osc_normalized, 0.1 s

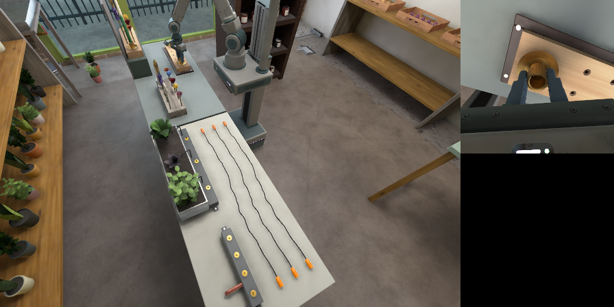R 382 -221 78, 0 1 -100, 39 -92 0, 28. Base. Camera 712 1116 873, -28 -48 -83, -88 47 4

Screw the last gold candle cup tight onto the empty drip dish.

[-0.002, 0.001, -0.002, -0.004, -0.002, -0.355, 0.59, 0.000, 0.000, 0.000]
